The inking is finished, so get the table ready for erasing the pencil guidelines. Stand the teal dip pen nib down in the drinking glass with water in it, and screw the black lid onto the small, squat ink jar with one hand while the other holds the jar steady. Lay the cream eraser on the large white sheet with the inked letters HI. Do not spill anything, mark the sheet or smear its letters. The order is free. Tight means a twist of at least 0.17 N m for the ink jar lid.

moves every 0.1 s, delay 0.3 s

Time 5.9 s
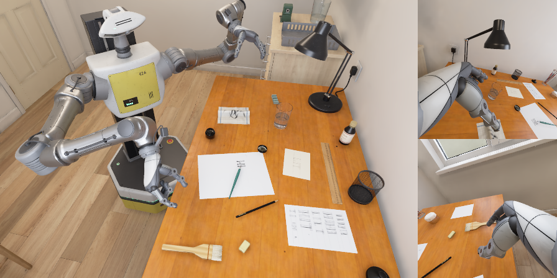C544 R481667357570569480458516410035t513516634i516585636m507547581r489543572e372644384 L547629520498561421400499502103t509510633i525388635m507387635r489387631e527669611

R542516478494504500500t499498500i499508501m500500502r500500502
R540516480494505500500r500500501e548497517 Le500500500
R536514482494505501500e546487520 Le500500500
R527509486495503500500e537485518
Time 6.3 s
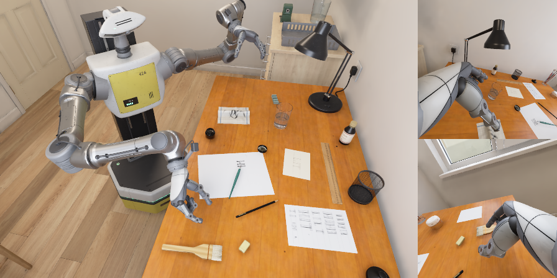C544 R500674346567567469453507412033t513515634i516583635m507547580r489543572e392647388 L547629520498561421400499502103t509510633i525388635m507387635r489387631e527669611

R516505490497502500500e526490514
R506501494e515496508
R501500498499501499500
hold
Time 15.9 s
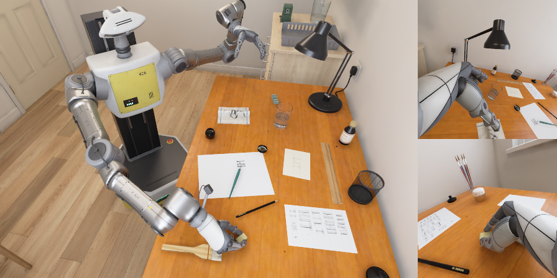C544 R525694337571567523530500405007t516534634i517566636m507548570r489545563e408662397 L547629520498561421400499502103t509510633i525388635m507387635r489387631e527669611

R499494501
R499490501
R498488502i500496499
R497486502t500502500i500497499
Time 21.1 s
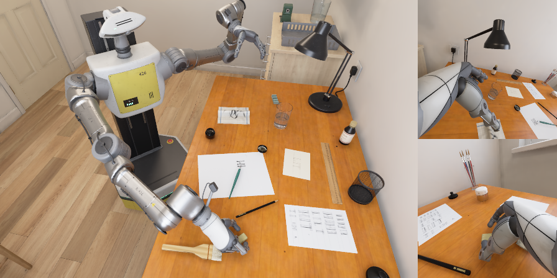C544 R526694337564573523534500406022t515524622i517577623m507547580r489544571e414658400 L547629520498561421400499502103t509510633i525388635m507387635r489387631e527669611

hold
hold
hold
R498501501
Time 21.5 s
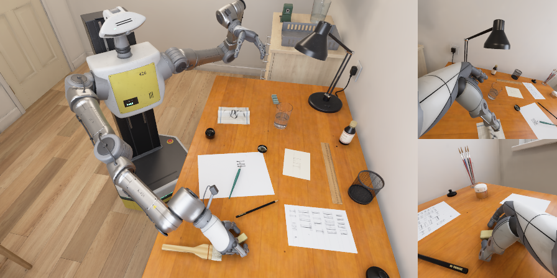C544 R526697337564573523534500406022t515524622i517577623m507547580r489544571e415660401 L547629520498561421400499502103t509510633i525388635m507387635r489387631e527669611

R498502501
hold
Rt500500501
hold
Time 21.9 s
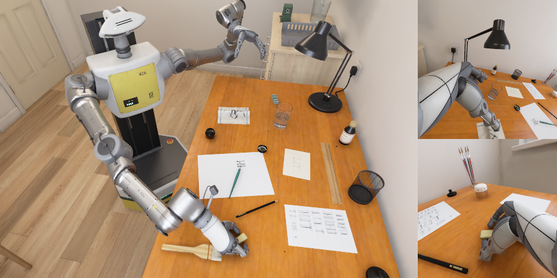C544 R526697337565573523534500406022t515524622i517577623m507547580r489544571e415660401 L547629521498561421400499502103t509510633i525388635m507387635r489387631e527669611

hold
R498500501t500500501
R498498501t500501501i500499500
Rt501505500i501495500
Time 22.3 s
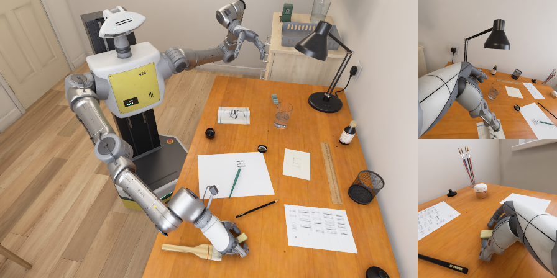C544 R526697337565573523534500406022t515524622i517577623m507547580r489544571e415660401 L547629521498561421400499502103t509510633i525388635m507387635r489387631e527669611

hold
Rt501505500i500495500
Rt501505500i500495500
hold
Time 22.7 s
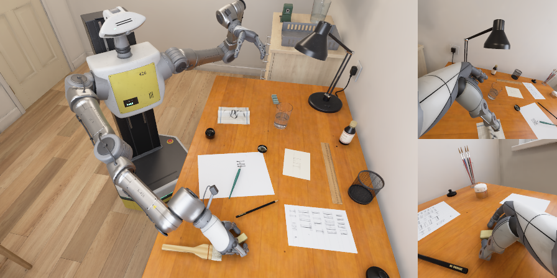C544 R526697337564573523534500406016t516528622i518573623m507547580r489544571e415660401 L547629520498561421400499502103t509510633i525388635m507387635r489387631e527669611

Rt501505500i501495500
Rt501505500i501495500
Rt500502499i500498499
Rt500504498i500496498m500500498r500500498
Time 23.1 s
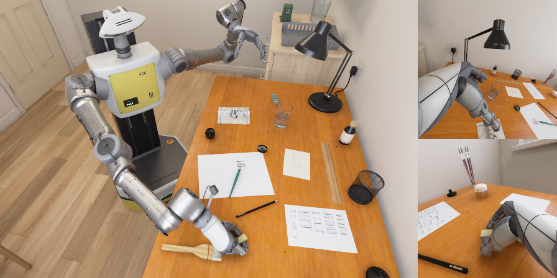C544 R526697337564573523534500406010t517532622i518569624m507547580r489544571e415660401 L547629520498561421400499502103t509510633i525388635m507387635r489387631e527669611

Rt500507497i501493496m500500496r500500497
Rt500507498r500500497
Rt500508498i501493497m500500497r500500497
Rt500507498m500500497r500500497
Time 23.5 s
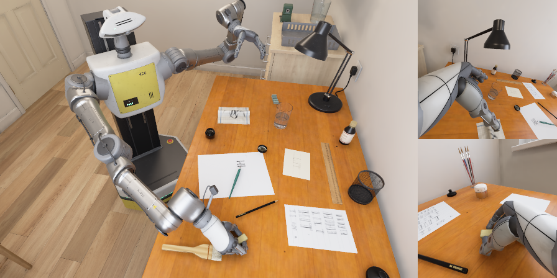C544 R526697337564573523534500406008t517533622i518568623m507547578r489544570e415660401 L547629520498561421400499502103t509510633i525388635m507387635r489387631e527669611

Rt500507498m500500497r500500497
Rt500507498m500500497r500500497
Rt500507498m500500497r500501497
hold
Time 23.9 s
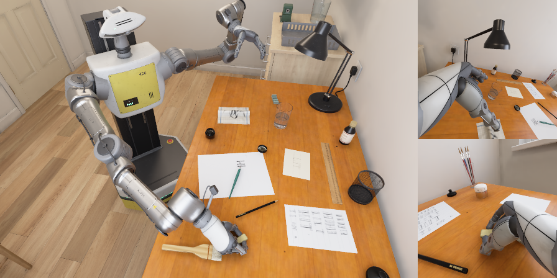C544 R526697337564573523534500406007t517534622i518567623m507547574r489544566e415660401 L547629520498561421400499502103t509510633i525388635m507387635r489387631e527669611

Rt500507498m500500497r500501497
R498498502
R497493502t500507498m500501497r500501498
R497487502
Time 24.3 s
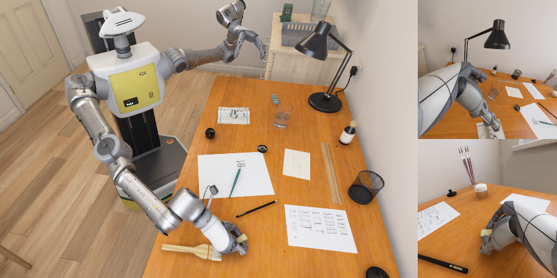C544 R526697337564573523534500406007t517534622i518567623m507547571r489545563e415660401 L547629520498561421400499502103t509510633i525388635m507387635r489387631e527669611

R496478502
R497472506
R502472516500502500500
R508479528500503500500
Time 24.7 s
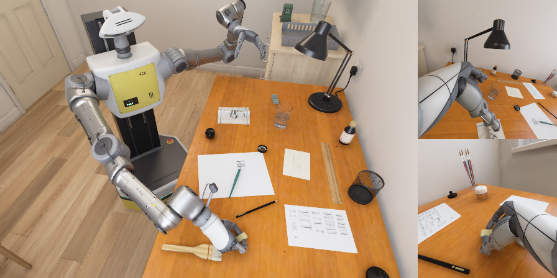C544 R526692338565573523534500406007t517534622i518567623m507548568r489546561e412657399 L547629520498561421400499502103t509510633i525388635m507387635r489387631e527669611

R513488538500504500500
R516496544501506500500
R518499547501506500500
R519499547500506501500
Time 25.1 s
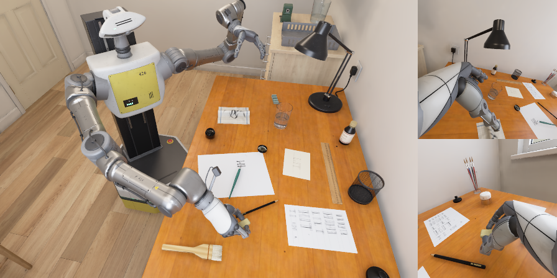C544 R530683348566573519529499404007t517534622i518567623m507548568r489546561e408650395 L547629520498561421400499502103t509510633i525388635m507387635r489387631e527669611

R519499546500507501500
R519499546501507500500e523492515
R518499546501506500500
R518501545500506500500
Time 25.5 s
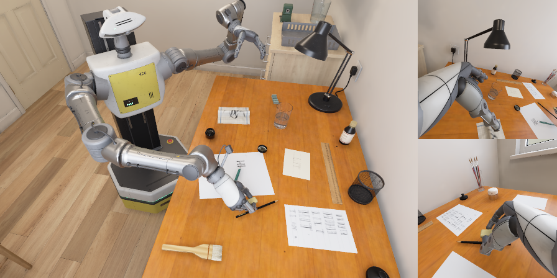C544 R539683368567573513519499402007t517534622i518567623m507548568r489546561e413643398 L547629520498561421400499502103t509510633i525388635m507387635r489387631e527669611

R516505539500505500500
R512511530500504501500
R506514516
R500514505
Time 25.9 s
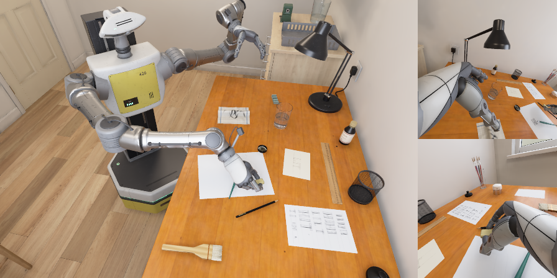C544 R547685387568573507510500401007t517534622i518567623m507548568r489546561e423640406 L547629521498561421400499502103t509510633i525388635m507387635r489387631e528669611

R498509500
hold
hold
hold
